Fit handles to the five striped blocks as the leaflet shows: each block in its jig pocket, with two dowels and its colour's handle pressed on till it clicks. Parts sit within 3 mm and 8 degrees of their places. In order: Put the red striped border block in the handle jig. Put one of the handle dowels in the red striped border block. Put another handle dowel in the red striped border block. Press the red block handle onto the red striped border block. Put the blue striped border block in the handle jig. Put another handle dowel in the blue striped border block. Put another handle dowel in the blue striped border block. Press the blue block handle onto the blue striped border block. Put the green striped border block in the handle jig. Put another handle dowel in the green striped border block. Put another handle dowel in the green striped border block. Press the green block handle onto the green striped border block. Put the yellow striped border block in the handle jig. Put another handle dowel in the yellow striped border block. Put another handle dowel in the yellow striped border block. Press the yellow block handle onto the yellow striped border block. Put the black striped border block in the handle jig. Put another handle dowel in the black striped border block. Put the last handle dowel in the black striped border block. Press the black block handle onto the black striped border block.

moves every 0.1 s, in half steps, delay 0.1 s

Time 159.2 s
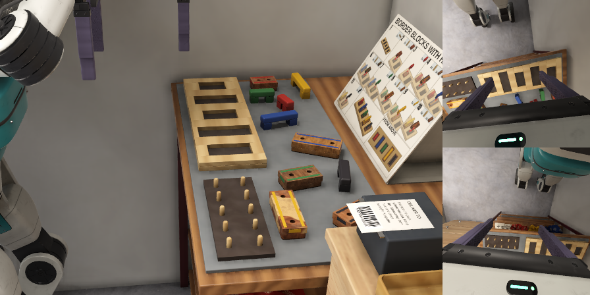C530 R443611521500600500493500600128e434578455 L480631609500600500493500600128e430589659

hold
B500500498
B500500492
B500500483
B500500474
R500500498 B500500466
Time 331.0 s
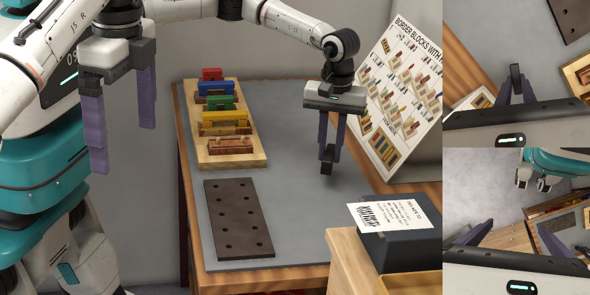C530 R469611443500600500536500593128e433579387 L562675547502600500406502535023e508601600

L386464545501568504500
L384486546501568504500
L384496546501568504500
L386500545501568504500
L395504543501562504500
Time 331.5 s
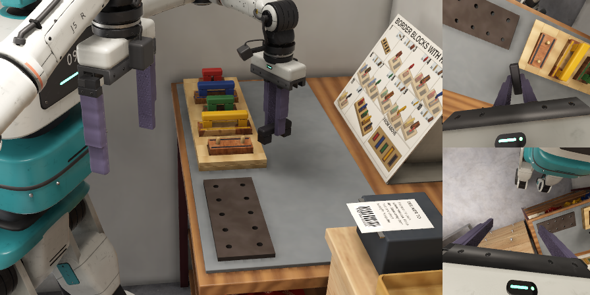C530 R469611443500600500536500593128e433579387 L531666560501600500445501584023e489600623

L410508537500554502500
L435512527500538502500
L461516516500524502500
L483512506
L494504501500504502500
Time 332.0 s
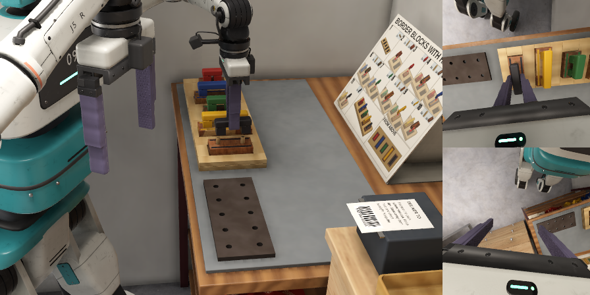C530 R469611443500600500536500593128e433579387 L511668568501600499484501599023e472602633

hold
hold
hold
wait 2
L502504500
L502510500
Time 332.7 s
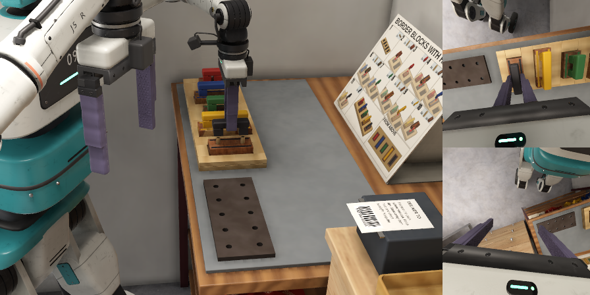C530 R469611443500600500536500593128e433579387 L509669568500600500488500599023e472602634

L500514500
L500514500
L500514500
L500514500
L500516500
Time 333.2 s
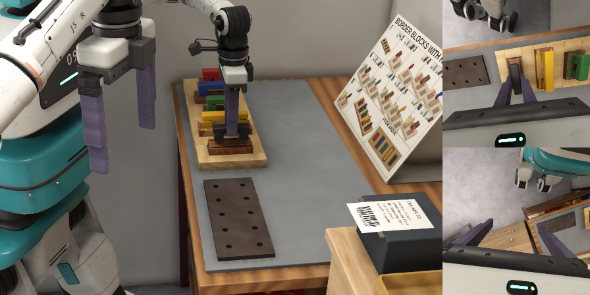C530 R469611443500600500536500593128e433579387 L510672568500600500488500599023e472602633

L500516500
L500512500
L500508500
L500510500
hold
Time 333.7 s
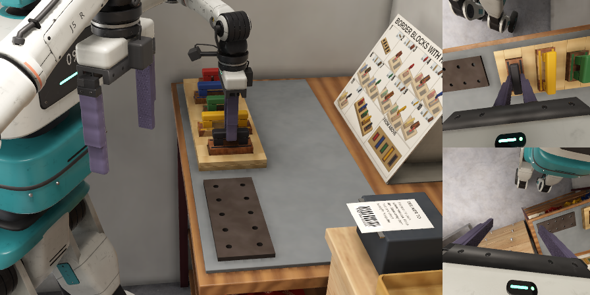C530 R469611443500600500536500593128e433579387 L510675568500600500488500599023e472603633

hold
L500506502500498500500
L500502502500498500515
L500502500500500500510
hold
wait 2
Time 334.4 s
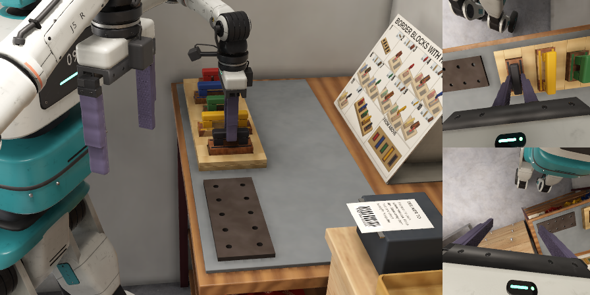C530 R469611443500600500536500593128e433579387 L510675568500600500487500599026e472603633

hold
L500496500
L500484500
L500468500
L500444500
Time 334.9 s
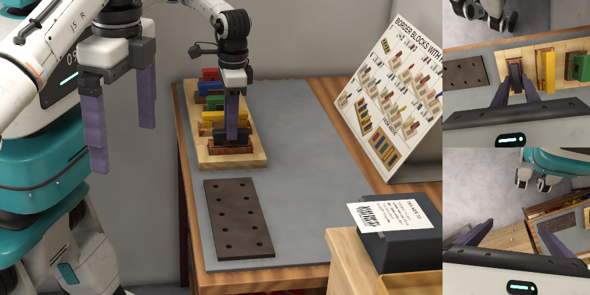C530 R469611443500600500536500593128e433579387 L510673568500600500487500599033e472602633

L500422500
L500412500
L500414500502500500537
L500436500
L500460500500500502500
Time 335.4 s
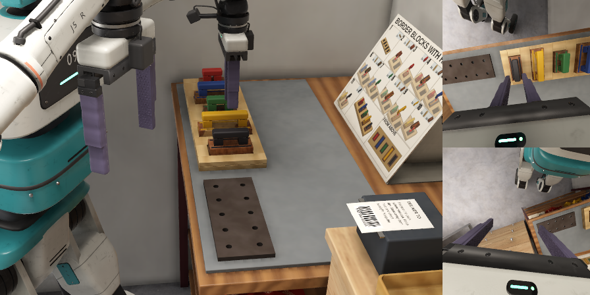C530 R469611443500600500536500593128e433579387 L510654568501600500487500599033e473601633

L500480500
hold
hold
hold
hold
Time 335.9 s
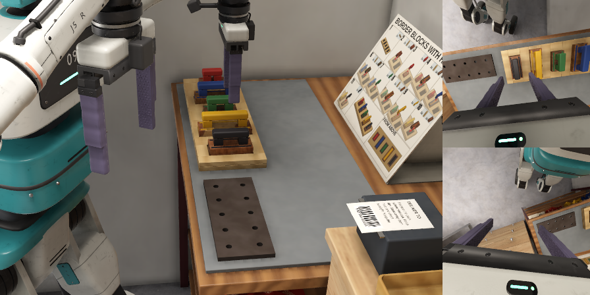C530 R469611443500600500536500593128e433579387 L509648568500600500487500599070e475600632

hold
hold
hold
hold
hold
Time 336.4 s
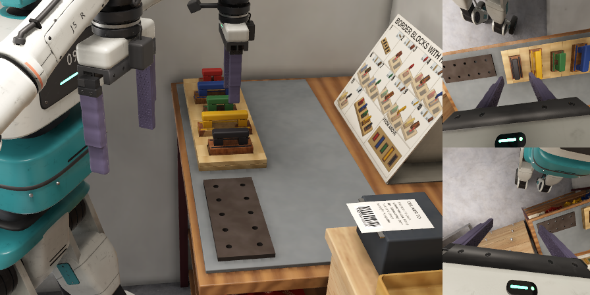C530 R469611443500600500536500593128e433579387 L509648568500600500487500599070e475600632

done
